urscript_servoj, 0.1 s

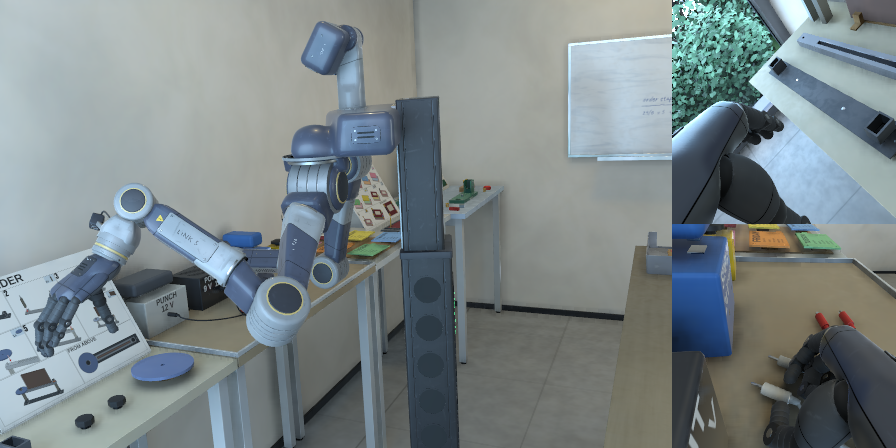R joints 15 19 -1 70 -54 -86 132, 447 -486 1, 33 -46 -83, -69 -72 12, 9, tips 18 30 106, 18 64 108, 6 43 74, -10 40 66, -22 39 59. L joints 79 58 -56 102 29 -98 47, 444 511 242, 7 0 -100, -58 -81 -4, 96, tips 15 12 123, 21 -106 124, 4 -106 125, -13 -107 122, -28 -104 102. Torso joints 590. Base. Camera -167 1441 610, 17 -96 -20, -98 -16 -7
servoj([0.2569, 0.3263, -0.0108, 1.2133, -0.9393, -1.5053, 2.3040]) # right
rq_move(230) # right
set_thumb([0.018, 0.030, 0.106]) # right
set_index([0.018, 0.064, 0.108]) # right
set_middle([0.006, 0.043, 0.074]) # right
set_ring([-0.010, 0.040, 0.066]) # right
set_little([-0.022, 0.039, 0.059]) # right
servoj([1.3771, 1.0168, -0.9736, 1.7802, 0.4990, -1.7102, 0.8156]) # left
rq_move(0) # left
set_thumb([0.015, 0.012, 0.123]) # left
set_index([0.021, -0.106, 0.124]) # left
set_middle([0.004, -0.106, 0.125]) # left
set_ring([-0.013, -0.107, 0.122]) # left
set_little([-0.028, -0.104, 0.102]) # left
set_torso([0.590])
set_base([0.000, 0.000, 0.0000])

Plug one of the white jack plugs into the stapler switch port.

servoj([0.2580, 0.3251, -0.0099, 1.2063, -0.9374, -1.4987, 2.3073]) # right
rq_move(231) # right
set_index([0.017, 0.065, 0.108]) # right
set_ring([-0.010, 0.041, 0.066]) # right
set_little([-0.021, 0.039, 0.059]) # right
servoj([1.3755, 1.0175, -0.9739, 1.7798, 0.4984, -1.7110, 0.8168]) # left
set_base([0.000, 0.000, 0.0001])
